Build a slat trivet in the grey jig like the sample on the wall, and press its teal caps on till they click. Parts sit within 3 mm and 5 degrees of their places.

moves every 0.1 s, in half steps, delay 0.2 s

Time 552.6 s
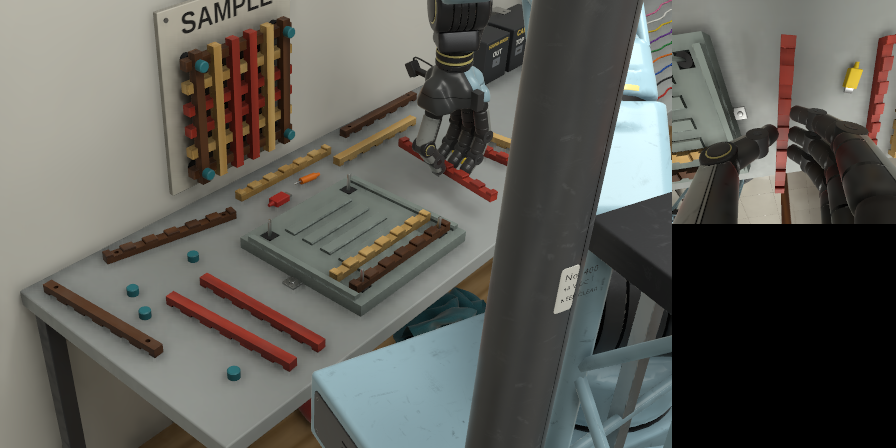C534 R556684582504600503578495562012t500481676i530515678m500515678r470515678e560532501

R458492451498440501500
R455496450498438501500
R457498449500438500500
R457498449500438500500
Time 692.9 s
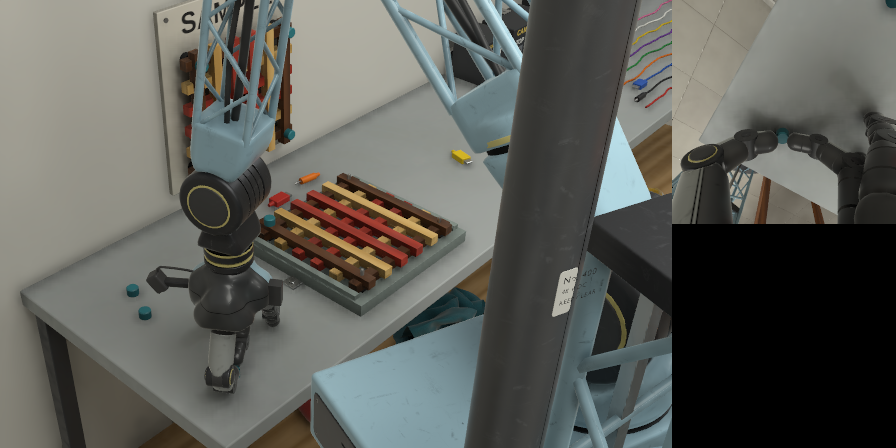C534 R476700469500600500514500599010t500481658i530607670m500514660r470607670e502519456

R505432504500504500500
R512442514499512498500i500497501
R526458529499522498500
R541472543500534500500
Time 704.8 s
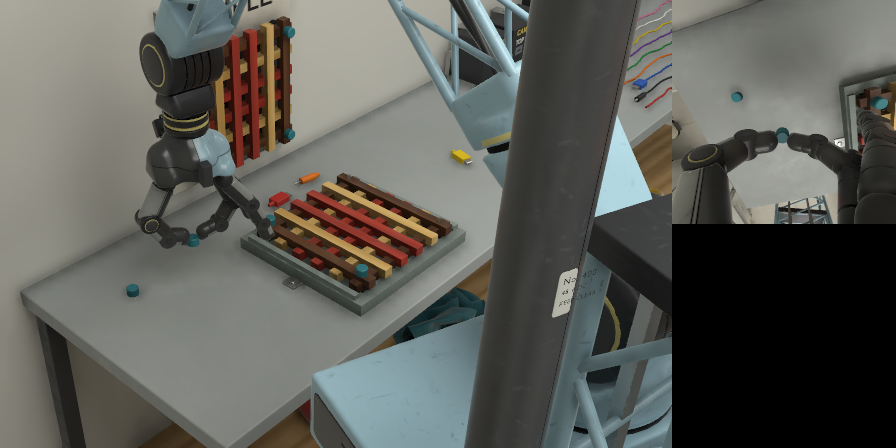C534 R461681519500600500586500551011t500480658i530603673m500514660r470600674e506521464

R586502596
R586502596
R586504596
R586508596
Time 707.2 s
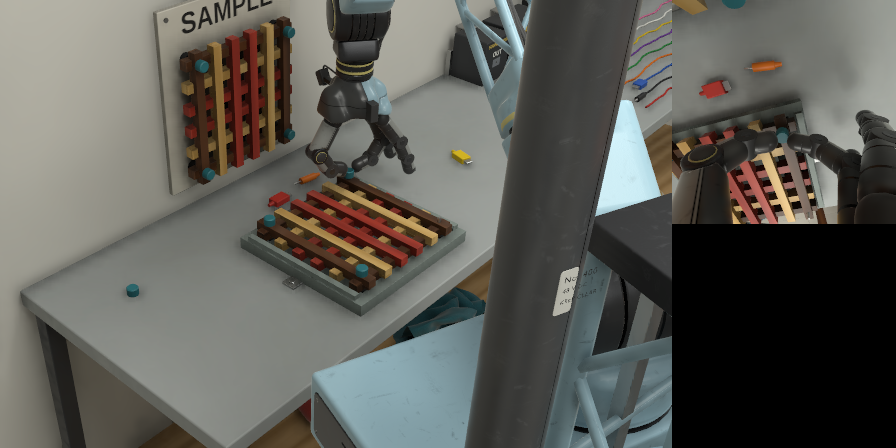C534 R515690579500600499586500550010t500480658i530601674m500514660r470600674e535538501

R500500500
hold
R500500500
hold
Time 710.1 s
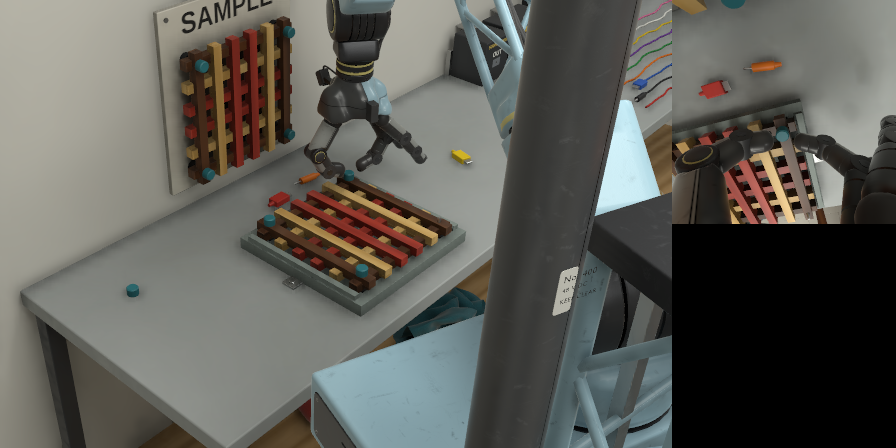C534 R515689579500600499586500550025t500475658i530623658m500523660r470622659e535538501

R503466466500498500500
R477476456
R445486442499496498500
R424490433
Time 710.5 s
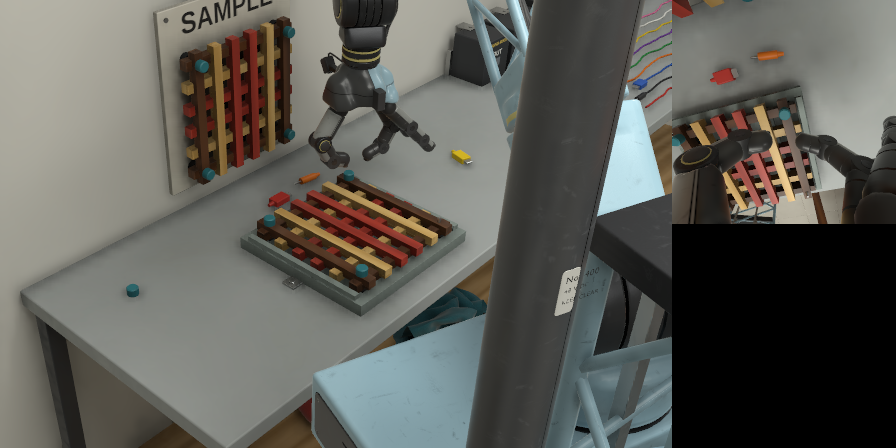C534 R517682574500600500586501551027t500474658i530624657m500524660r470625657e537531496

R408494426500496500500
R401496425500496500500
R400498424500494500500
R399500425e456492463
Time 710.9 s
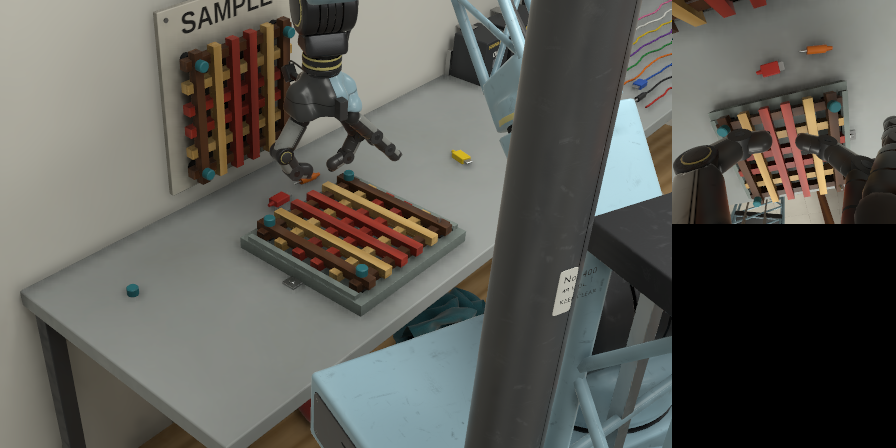C534 R503680562500600500585500553027t500474658i530624657m500524660r470625657e529526487

R400502426498496501500e455496466
R400504426498496501500e450498466
R399508425500494500500e447502464
R399512425500494500500
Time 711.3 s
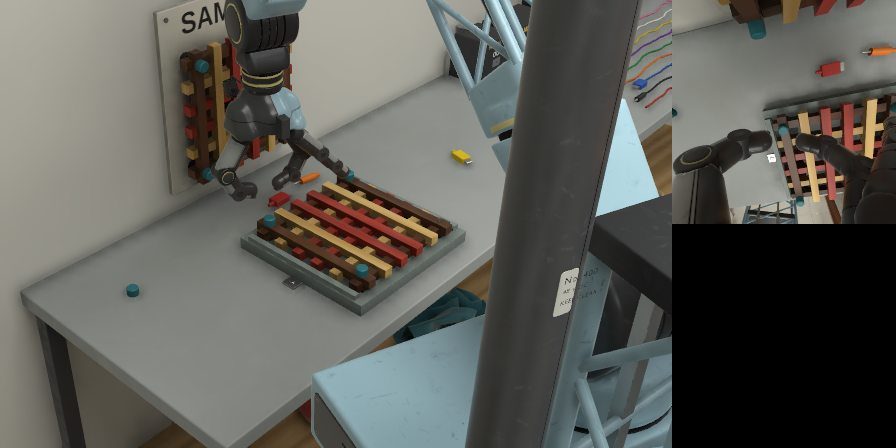C534 R479680545500600500583500556027t500474658i530624657m500524660r470625657e518524479

R401518425
R401524425500496500500
R406532425500496500500
R409536428500496500500
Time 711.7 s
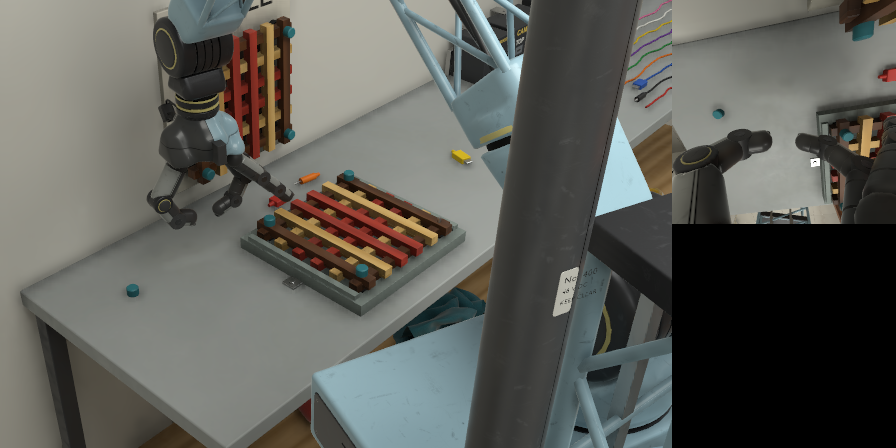C534 R458683529500600500581500558027t500474658i530624657m500524660r470625657e506526472

R423538438501496502500
R439536450
R460528468498498501500
R477518481498498501500
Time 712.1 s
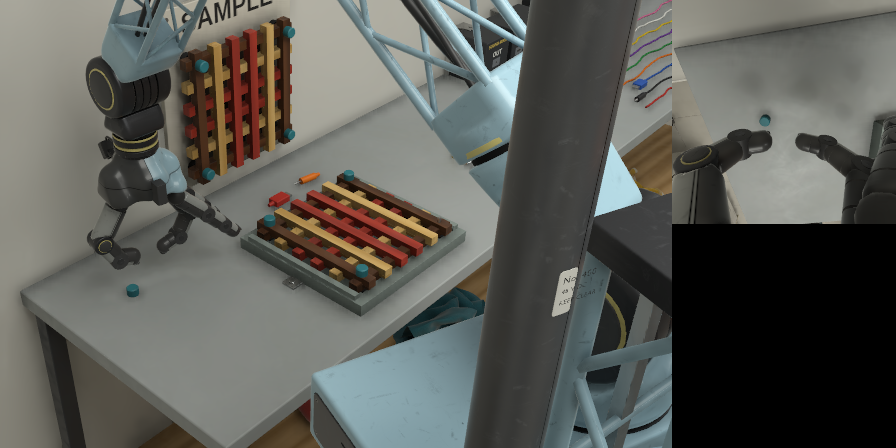C534 R440691515501600500579499561028t500474658i530624657m500524660r470625657e493531465

R491508492
R498502497
hold
hold
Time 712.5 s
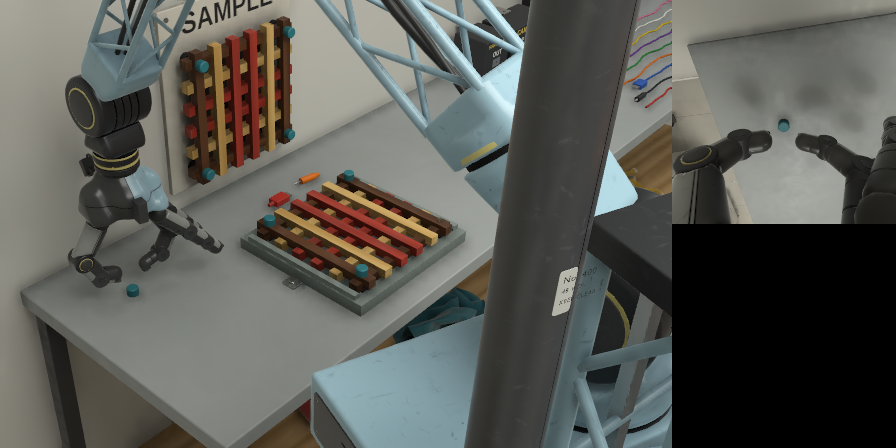C534 R435694511501600500579500562028t500474658i530624657m500524660r470625657e489534464

hold
R500506500
R501514502
R501526502
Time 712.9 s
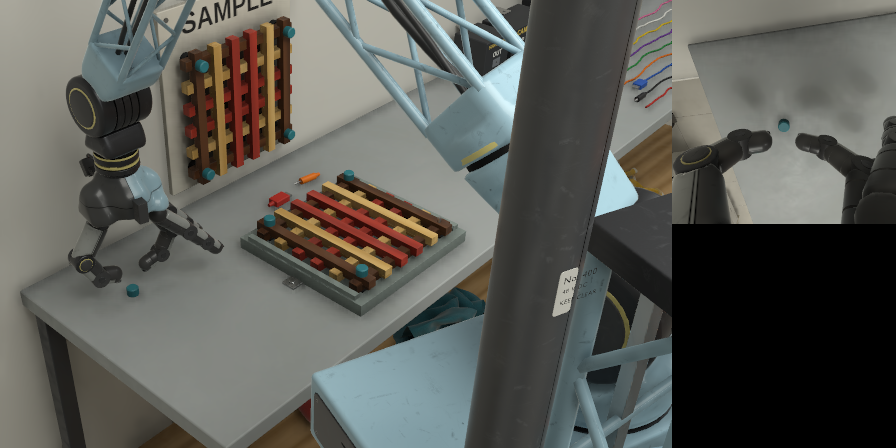C534 R435694512500600500579500562028t500474658i530624657m500524660r470625657e489534464

R501534502501502502500
R500530500
R502520499
hold
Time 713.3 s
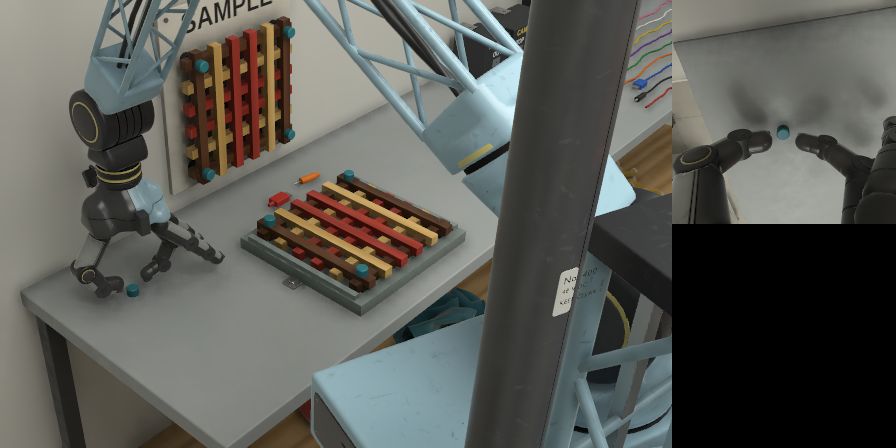C534 R435700512500600500579500561028t500474658i530624657m500524660r470625657e487537466

hold
hold
R500500500t500503500m500498500
Rt500506500m500495500
Rm500495500
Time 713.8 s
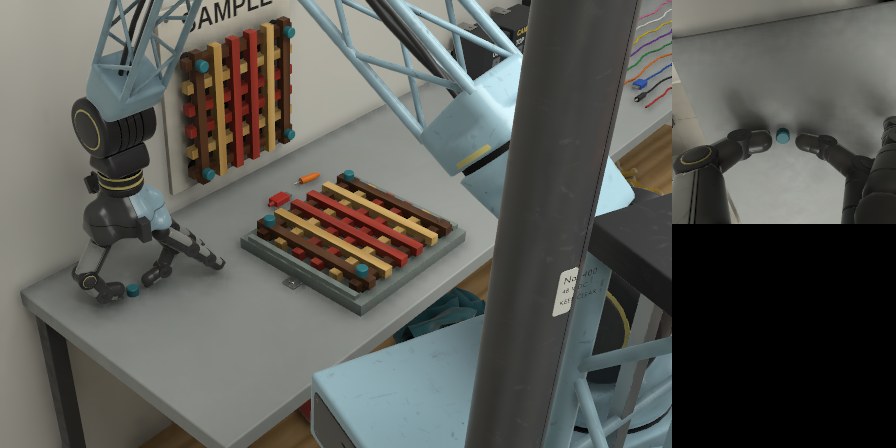C534 R435701512500600500579500561027t500474658i530624657m500524660r470625657e486539466

Rt500504500m500495500
Rt500503500m500495500
Rt500503500m500495500
Rt500503500m500495500
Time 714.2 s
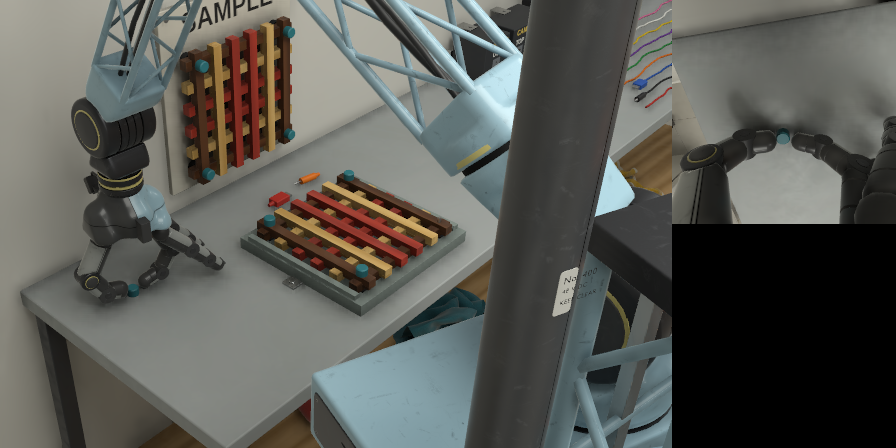C534 R435702512500600500579500561016t500479658i530624657m500519660r470625657e486539466

Rt500499499m500499499
Rt500501499i500498502m500497498r500498501
Rt500502498i500493506m500495497r500494505
Ri500493506m500496498r500493506
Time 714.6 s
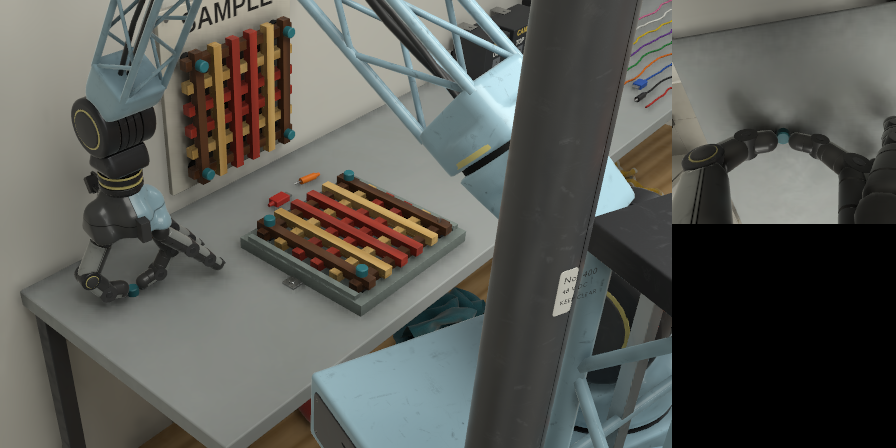C534 R435701512500600500579500561013t500480658i530624657m500516660r470625657e486539466

Rt500503499i500492506m500496499r500492506
Ri500492506r500492506
Ri500492506r500492506
Ri500492505r500492505
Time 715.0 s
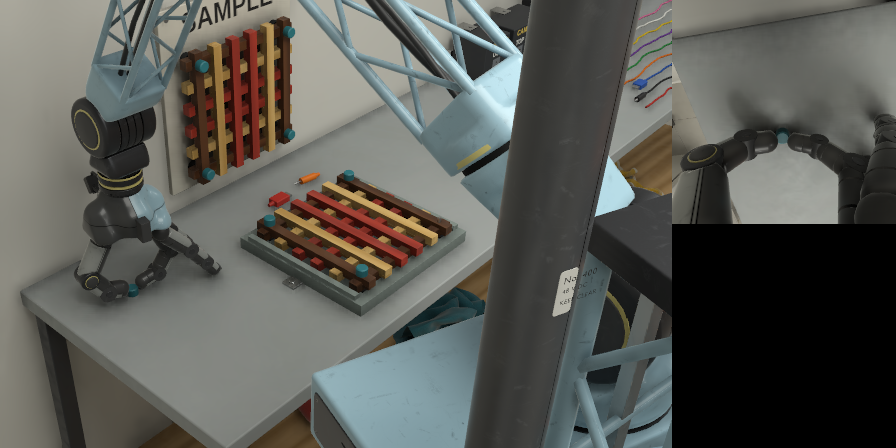C534 R435701512500600500579500561011t500480658i530616664m500514659r470616664e486539466

R500498500i500492505m500496498r500492505
R500490500e508494502
R500476500t500504498i500492505m500495498r500492505e513484499
R500452500500500500500e522470490
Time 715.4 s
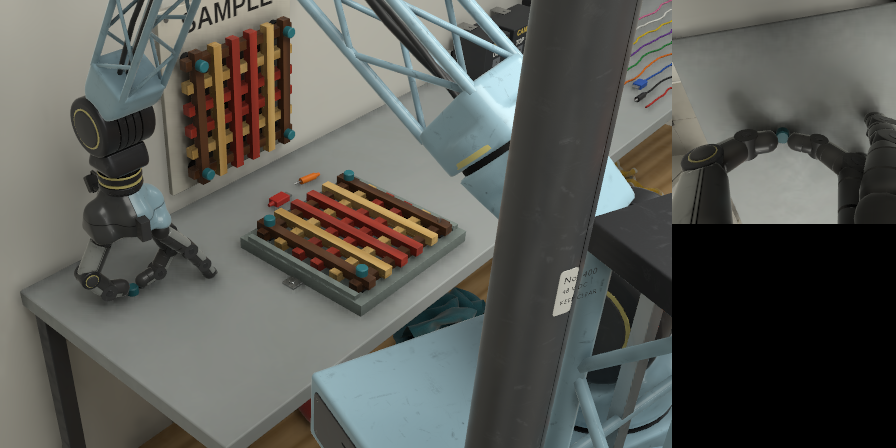C534 R435701512500600500579500561011t500480658i530608669m500514660r470608669e486539466

R503430501i500496502r500495503
R516430504
R538442513
R569460523
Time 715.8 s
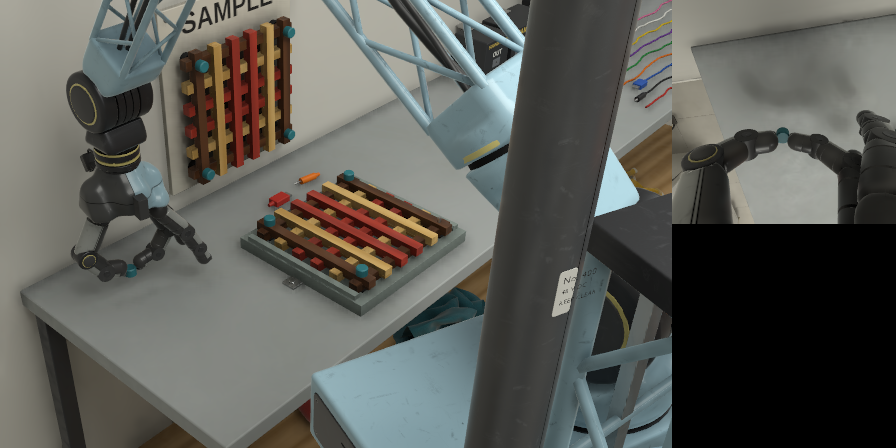C534 R436690512500600501579500561011t500481658i530601673m500514660r470601673e490533464

R594472531
R614482538
R620488539
R620494539
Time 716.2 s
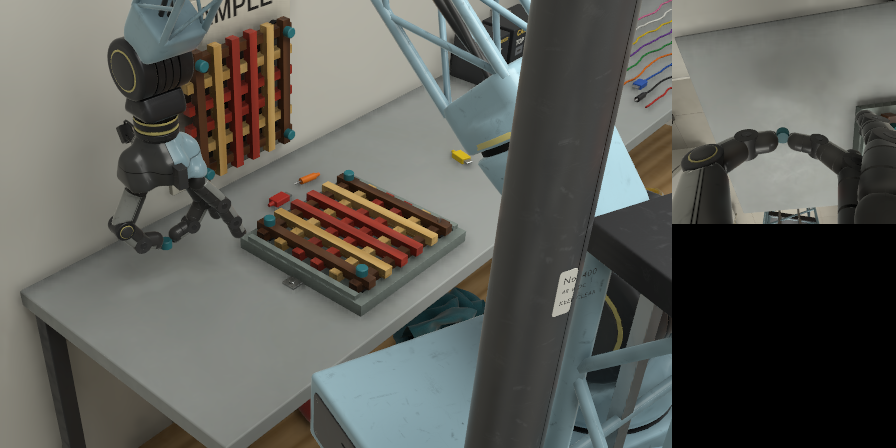C534 R449683516500600501579500561011t500481658i530601673m500514660r470601674e500524463

R622496538
R623498540
R623498540
R621500541e566488531
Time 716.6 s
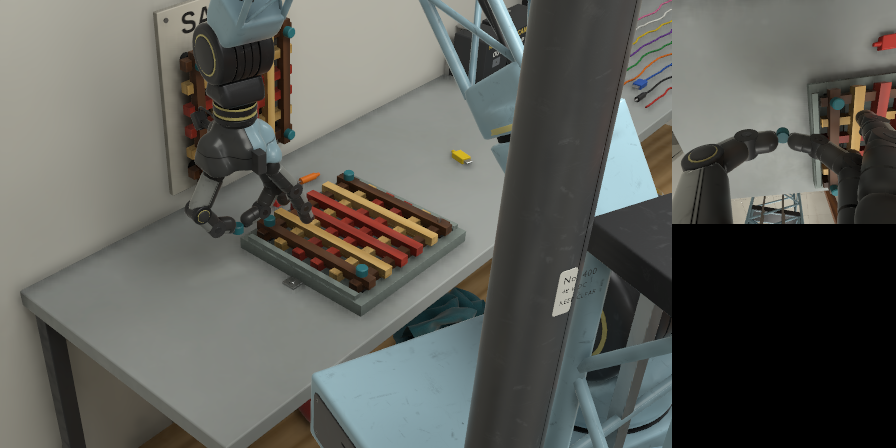C534 R477681525499600500579500561011t500481658i530601673m500514660r470601674e514519468

R621502541e567492533
R623506540e566496531
R623506540
R623508540
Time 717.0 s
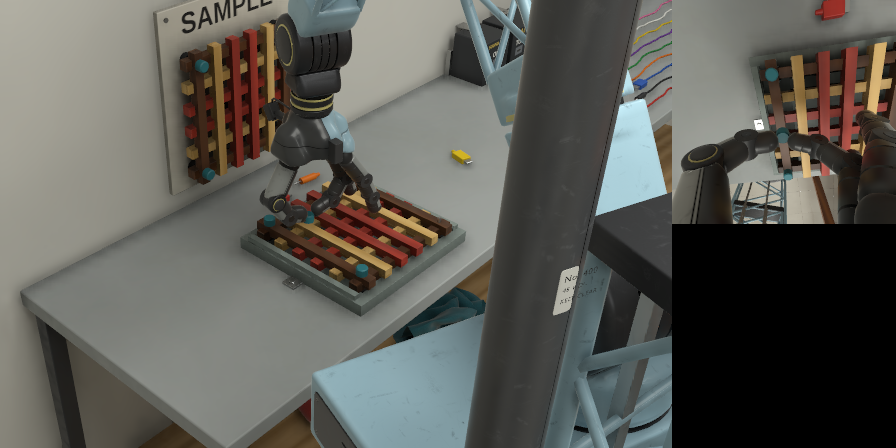C534 R503681533500600500579500561011t500481658i530601673m500515660r470601674e528516474

R623510540
R620514539501500497500
R614514538
R602516533
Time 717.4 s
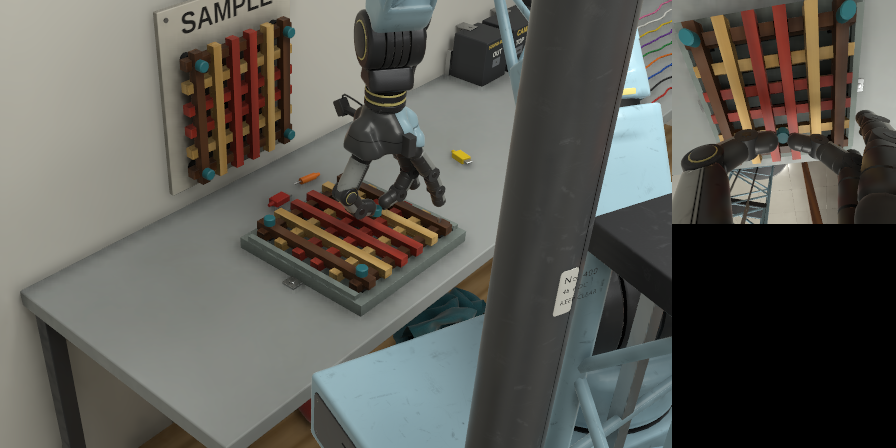C534 R528683541500600500579500561011t500481658i530601673m500515660r470601674e542516480

R586514529
R559512519
R534508510
R516504504
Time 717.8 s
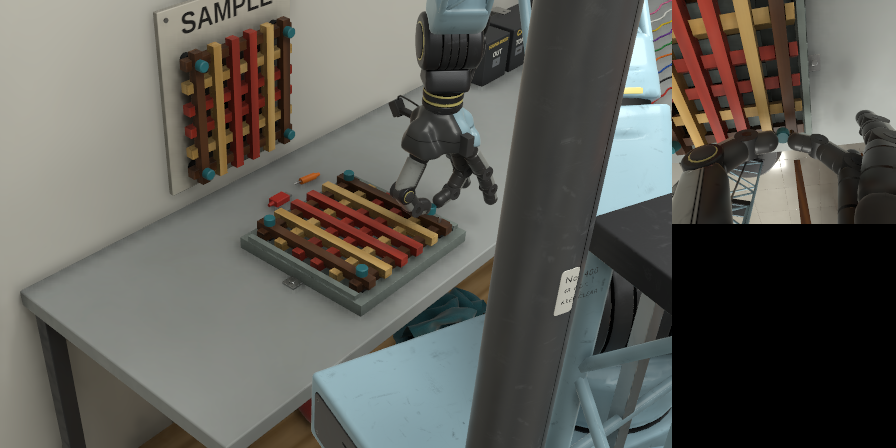C534 R548686547500600500579500561011t500481658i530601673m500515660r470601674e553519486

hold
hold
hold
R497500499
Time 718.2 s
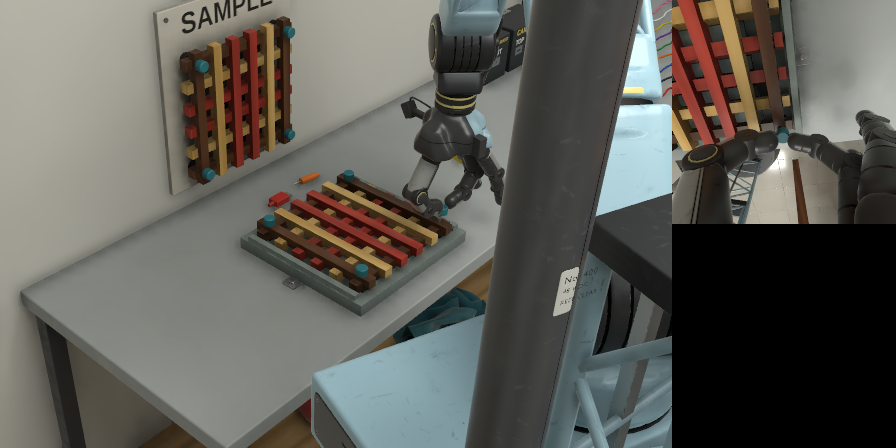C534 R552687548501600500579499561011t500481658i530601673m500515660r470601674e556520488

R496502498
R498504497501500497500
R498504497
R498504497
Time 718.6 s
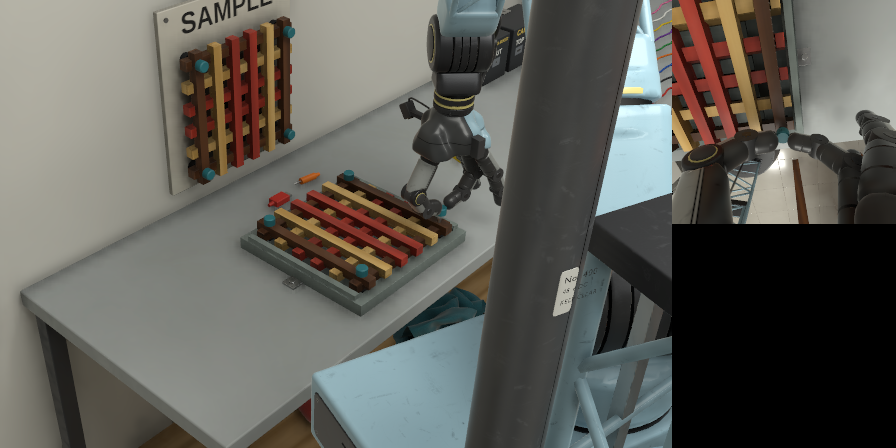C534 R551687548501600500579499561011t500481658i530601673m500515660r470601674e555520488

R499506498
R500510500
R500510500
R500510500
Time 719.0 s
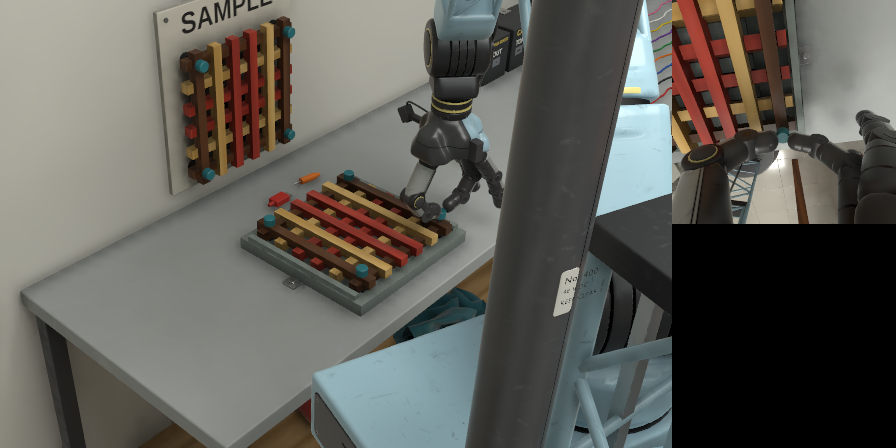C534 R551689547502600501579498561011t500481658i530601673m500515660r470601674e554520488

R500510500
R500508500
R500500500
Rt500503499i500499500
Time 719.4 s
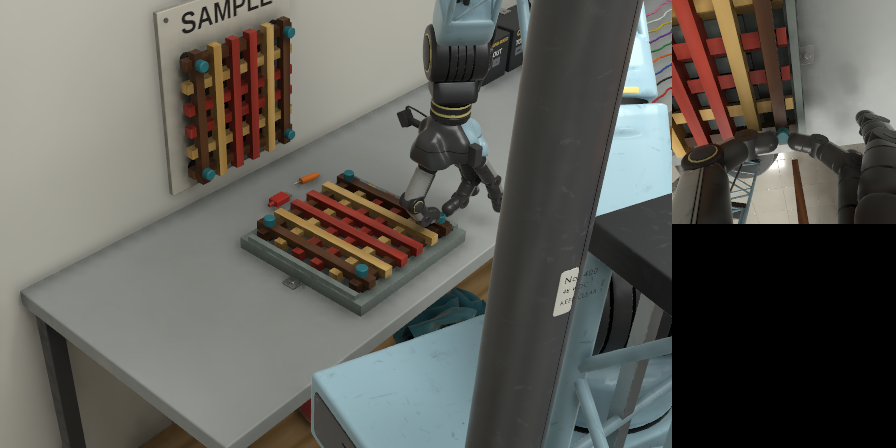C534 R551691548502600501579498561011t500481657i530601673m500515660r470601674e554521489

hold
hold
hold
hold
